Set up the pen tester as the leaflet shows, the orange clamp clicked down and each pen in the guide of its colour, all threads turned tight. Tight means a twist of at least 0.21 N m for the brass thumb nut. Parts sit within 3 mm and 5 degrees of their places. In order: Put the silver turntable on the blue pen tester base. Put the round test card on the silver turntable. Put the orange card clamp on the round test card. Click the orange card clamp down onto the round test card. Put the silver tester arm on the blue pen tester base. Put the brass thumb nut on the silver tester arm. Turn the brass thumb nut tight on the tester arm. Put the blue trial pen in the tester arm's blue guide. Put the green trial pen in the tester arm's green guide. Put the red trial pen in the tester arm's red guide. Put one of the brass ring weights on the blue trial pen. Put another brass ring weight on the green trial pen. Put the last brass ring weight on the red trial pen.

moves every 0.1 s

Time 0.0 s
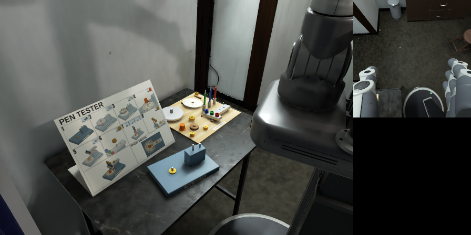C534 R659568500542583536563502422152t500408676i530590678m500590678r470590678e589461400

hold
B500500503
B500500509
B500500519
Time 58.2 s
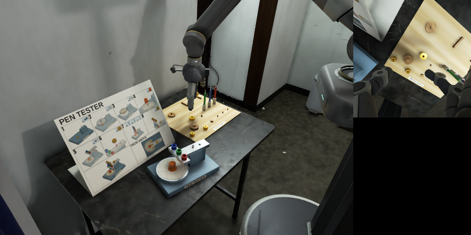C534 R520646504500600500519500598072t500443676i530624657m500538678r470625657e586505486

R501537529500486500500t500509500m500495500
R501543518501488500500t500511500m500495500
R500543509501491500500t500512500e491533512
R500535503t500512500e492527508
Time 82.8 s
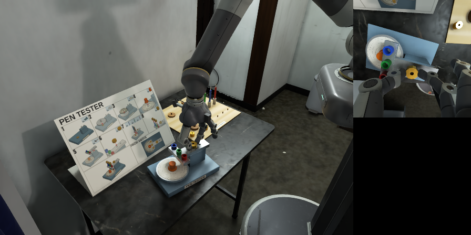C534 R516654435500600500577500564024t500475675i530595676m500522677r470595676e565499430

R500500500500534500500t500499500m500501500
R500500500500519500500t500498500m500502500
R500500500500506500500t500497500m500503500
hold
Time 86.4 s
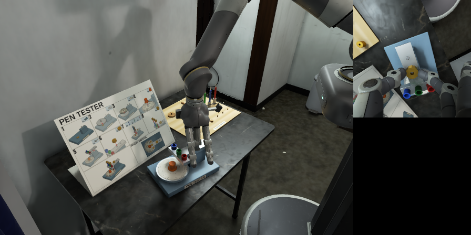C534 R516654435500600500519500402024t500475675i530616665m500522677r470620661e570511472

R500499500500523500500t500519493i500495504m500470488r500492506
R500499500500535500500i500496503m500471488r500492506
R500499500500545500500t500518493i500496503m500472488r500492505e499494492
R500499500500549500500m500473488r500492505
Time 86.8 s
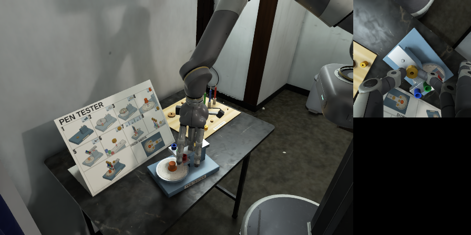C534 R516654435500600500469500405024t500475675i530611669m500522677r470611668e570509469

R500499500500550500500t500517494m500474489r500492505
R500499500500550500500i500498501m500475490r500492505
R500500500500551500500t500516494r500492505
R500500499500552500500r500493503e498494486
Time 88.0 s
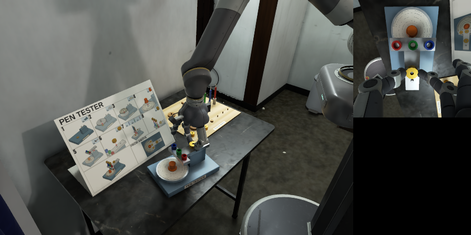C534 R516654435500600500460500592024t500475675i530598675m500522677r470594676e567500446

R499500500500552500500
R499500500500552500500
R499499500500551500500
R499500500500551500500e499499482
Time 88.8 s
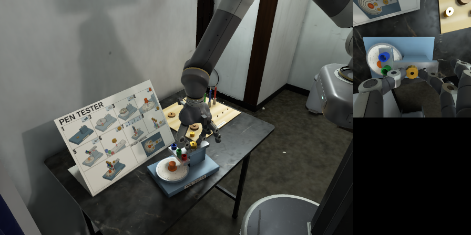C534 R516654435500600500590500544025t500475675i530595676m500523677r470594676e565499429

R500500501500510500500t500497500m500502500
hold
Ri500502499m500501500r500502499
hold
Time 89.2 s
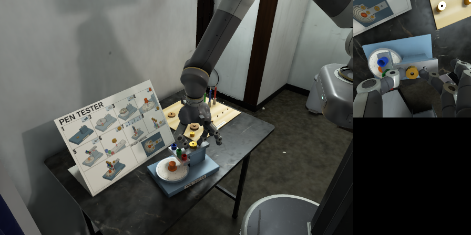C534 R516654435500600500593500536030t500472675i530595675m500525678r470595676e565499428

R500500500500493500500
R500499500500480500500
R500498500500466500500t500499500i500510495m500501500r500510495e501498515
R500499500500455500500
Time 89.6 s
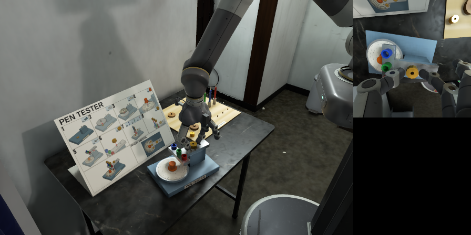C534 R516653435500600500573500569031t500471675i530601673m500526678r470600674e566499431

R500500501500450500500i500516491m500501500r500515491
R500500500500449500500t500499500i500515490m500501500r500515490e502501522
R500499500500448500500i500515490m500501500r500515490
R501500500500448500500i500510493m500501500r500512491
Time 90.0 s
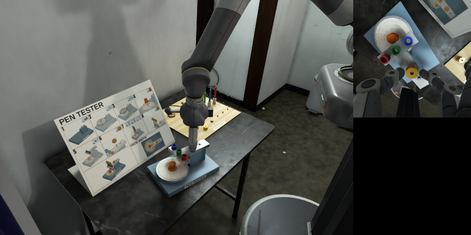C534 R516653435500600500500500600033t500471676i530619662m500527678r470618662e566499440

R500500500499449500500i500507494r500508494
R500500500499449500500i500504497r500505496
R500500501500448500500e502504522
R500500500500448500500
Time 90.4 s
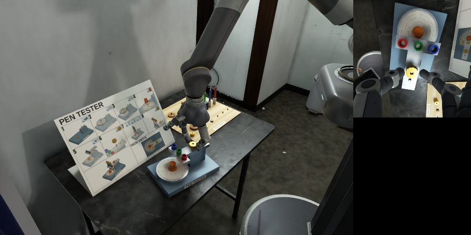C534 R516653435500600500428500569034t500470676i530625657m500527678r470625657e567501449

R500500500500449500500
R500500500500449500500
R501500500500448500500
R500500500500448500500e503508521
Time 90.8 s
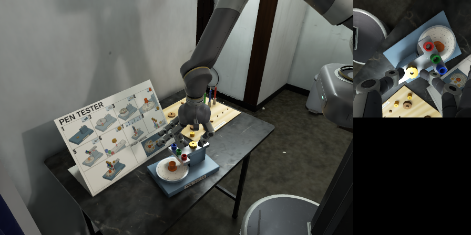C534 R516653435500600500400500495034t500470676i530624657m500528678r470625657e568503457

R500500500500449500500
R500499500500449500500
R500500500500449500500
R500500500500450500500
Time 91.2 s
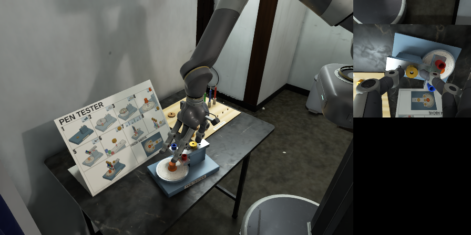C534 R516653435500600500434500425034t500470676i530624657m500528678r470625657e569506465

R500500500500451500500
R500500500500451500500
R500500500500453500500t500504500m500496500e502509514
R500501500500461500500
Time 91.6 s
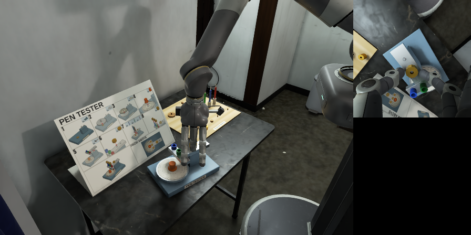C534 R516653435500600500501500400031t500472675i530624657m500526678r470625657e570509471

R500502500500472500500t500504500m500496500
R500500500500486500500t500501500m500499500
R500500500t500507498i500498502m500487496r500498502
Rt500516494i500494505m500475490r500495505
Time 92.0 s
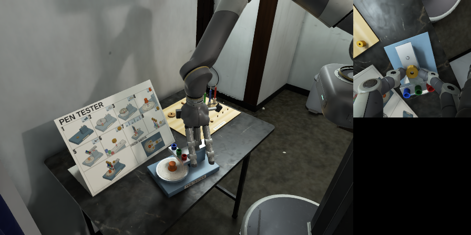C534 R516653435500600500520500402025t500474675i530624658m500523677r470624658e570511472

Rt500521492i500492506m500469486r500491508
R500499500500506500500t500518493i500492506m500473488r500491507
R500499500500518500500t500518493i500492506r500492506
R500499500500530500500t500517494i500492505m500474489r500492506
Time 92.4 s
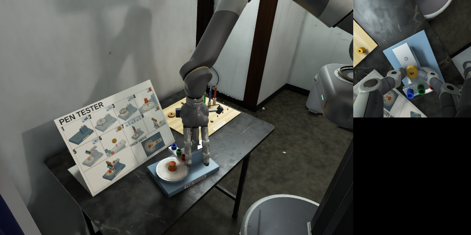C534 R516654435500600500501500400023t500475675i530614666m500522677r470614666e570510471

R500499500500541500500i500492505m500475490r500492505
R500500500500548500500t500516494i500492505r500492505e498495491
R500500500500549500500i500492505m500476490r500495503
R500499500500550500500i500492505m500476491r500494503
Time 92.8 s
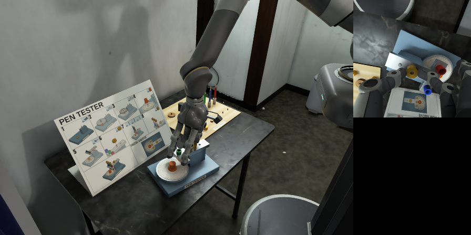C534 R516654435500600500434500425023t500476675i530604672m500522677r470605671e569508467

R500499500500551500500i500492504
R500500500500552500500i500493503r500495503
R500500500500552500500t500515495i500495502m500477491r500495502
R500500499500552500500e498495486
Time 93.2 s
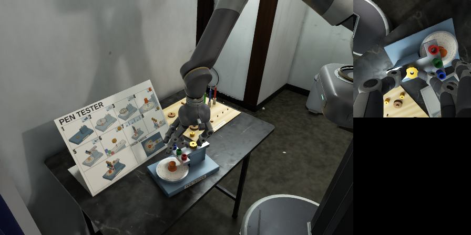C534 R516654435500600500400500496023t500475675i530596675m500522677r470599675e568504459

R500500499500551500500i500498501m500478491
R500500500499552500500t500515495r500497501
R500500499500552500500m500479492
R500500499500552500500t500514495
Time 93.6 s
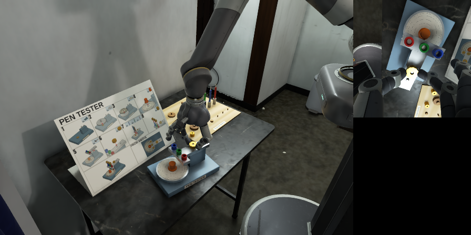C534 R516654435500600500428500570024t500475675i530595676m500522677r470595676e567502452

R499500500500552500500
R499500500500552500500
R499500500500551500500
R499500500500552500500e499497483
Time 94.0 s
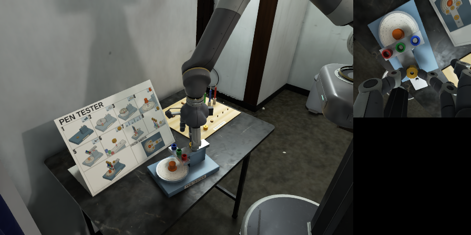C534 R516654435500600500501500600024t500475675i530595676m500522677r470595676e566500443

R499500500500552500500
R499500500500552500500
R499500500500552500500
R499500500501550500500t500510497m500485495
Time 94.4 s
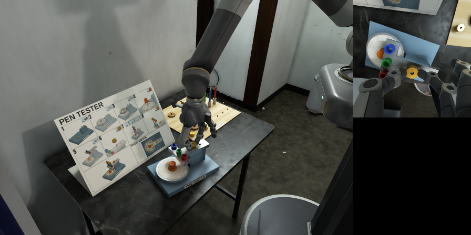C534 R516654435500600499573500568024t500475675i530595676m500522677r470595676e566499434

R499500500501542500500t500503499m500495499e499500484
R499500501500531500500t500499500m500501500
R500500501500516500500t500497500m500501500
Rt500496500m500502499
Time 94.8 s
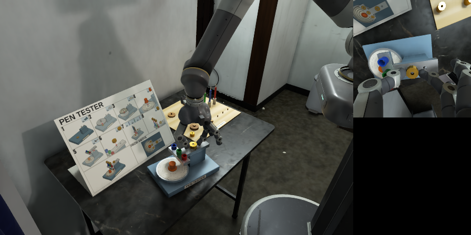C534 R516653435500600500594500535028t500473675i530595676m500525678r470595676e565499429

R501501500500500500500
Rt500499500
R500500500500497500500
R500498500500485500500t500499500i500513493m500501500r500513493
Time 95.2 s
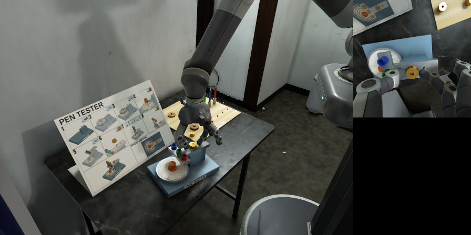C534 R516654435500600500592500540031t500472675i530595676m500526677r470595676e565499429

R500497500500471500500i500517491m500502501r500517491
R500498501500458500500i500517490r500517490
R500500500500450500500i500515490r500515490
R500501500500447500500t500499500i500513490r500513490
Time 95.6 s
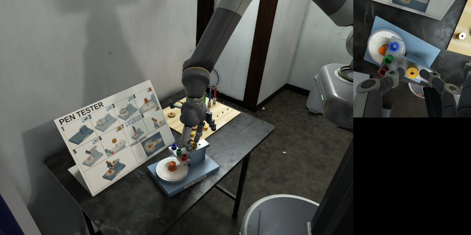C534 R516653435500600500546500589034t500471675i530616664m500527678r470616664e566499435

R500500500500447500500i500511492r500510492
R500500500500447500500r500506495e502503524
R500500500500447500500i500503497r500504497
R500500501500447500500i500501499
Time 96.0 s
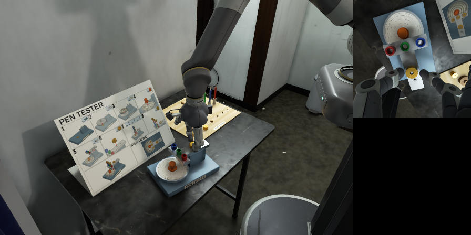C534 R516653435499600500465499594034t500470675i530624658m500528678r470625657e567500445

R501500500500447500500
R501501500500447499500
R500501500500449499500t500504500m500495500
R499502500499457500500
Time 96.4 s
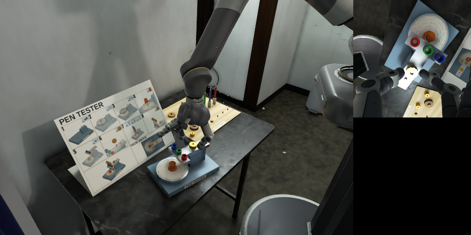C534 R516653435500600500408500540031t500471675i530625657m500526678r470625657e568502453

R500502500499468500500e500507516
R501502500500484500500t500499500m500495500
R500501500500496500500t500503499i500499501m500493498
Rt500513496i500494505m500480492r500496503
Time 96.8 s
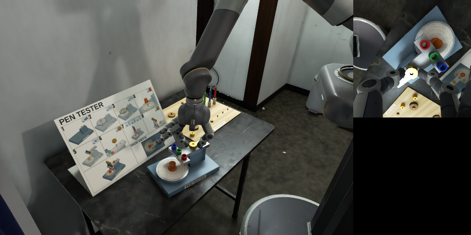C534 R516654435500600500402500519027t500472675i530624657m500522678r470625657e568504457

Rt500522492i500493506m500469485r500492507
R500500500500503500500t500523491i500493506m500467484
R500499500500512500500t500523491i500492506m500466484r500492506
R500499500500523500500i500492506r500492506
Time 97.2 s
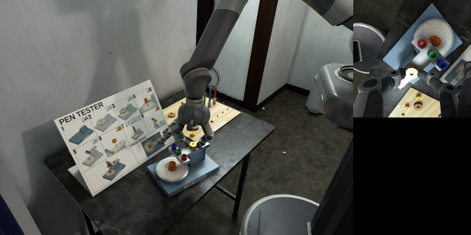C534 R516654435500600500405500532023t500475675i530615665m500521677r470615665e567504456

R500499500500533500500i500492506r500492506
R500499500500539500500i500492505r500492505
R500499500500542500500i500492505r500493505
R500499500500540500500e499497487
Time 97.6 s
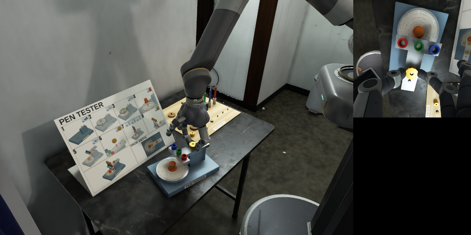C534 R516654435500600500440500580023t500475675i530606671m500521677r470607671e567502450

R500499500500534500500i500493504r500496502
R500499500500528500500r500501499
R500500500500526500500
R500500499500527500500i500497501r500498501
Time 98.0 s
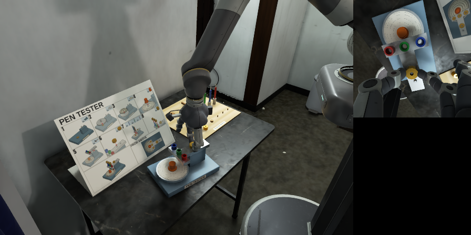C534 R516654435500600500481500598023t500475675i530600674m500521677r470607671e566501445

R500500500500527500500
R500500500500527500500i500497501
R500500500500527500500i500496501r500497502e499499492
R500500500500527500500
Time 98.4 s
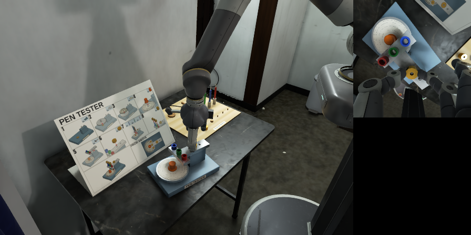C534 R516654435500600500523500597023t500475675i530595676m500521677r470602674e566500441

R500500500500527500500
R499500500500527500500r500500499
R500500499500528499500
R500500499500528499500
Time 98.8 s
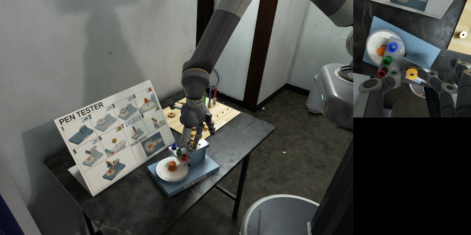C534 R515654435500600500561500579023t500475675i530594676m500521677r470601674e565500435

R500500499500528500500r500496502
R502500498500528500500r500494503
R503500497500527500500e500499492
R502500497500525500500
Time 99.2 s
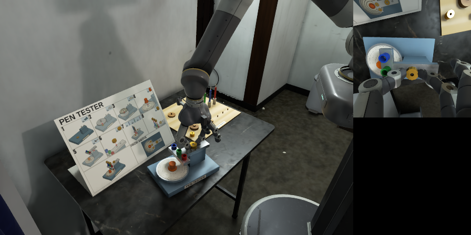C534 R516654435500600500588500548023t500476675i530594676m500522677r470596676e565499431

R501500499499515500500
hold
R501500497500501500500
hold
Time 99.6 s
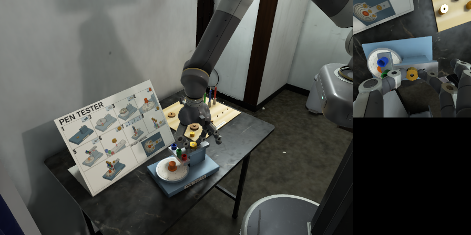C534 R516654436500600500592500540022t500476675i530594676m500521677r470596676e565499430

hold
R501499497t500515495m500475490r500499500
Rt500504499m500492498r500499500
R501499497t500499500m500501500r500501500
Rt500498500m500502500r500501500
Rt500497500m500503500
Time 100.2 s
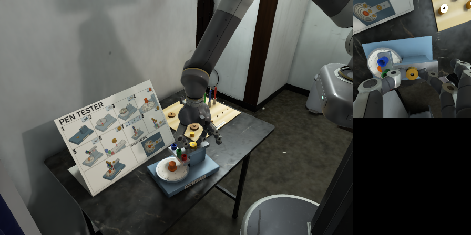C534 R516654435500600500592500540027t500474675i530594676m500524678r470596676e565499429

Rt500496500i500502499m500504500r500501499
Rt500494500i500516492m500505500r500515492
Rt500496500i500520489r500517490
R500500501r500516490
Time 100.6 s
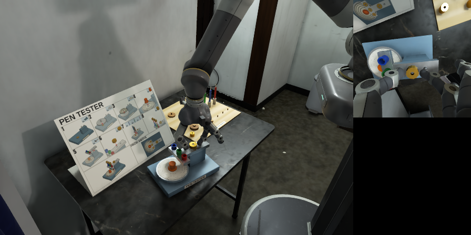C534 R516654435500600500592500540036t500469675i530607670m500528678r470607670e565499429

Ri500516489r500514490
R501500501i500511492m500502500r500513490
R501500501i500509493m500503500
hold
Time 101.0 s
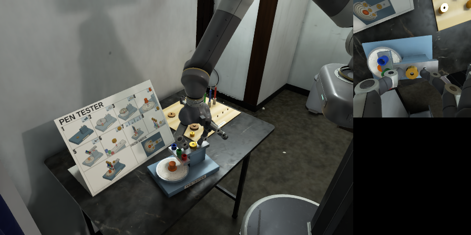C534 R516654435500600500592500540037t500468675i530622659m500528677r470622659e565499430

hold
Ri500501499m500503501r500501499
Rm500504501r500501499
R500493500
R500482501
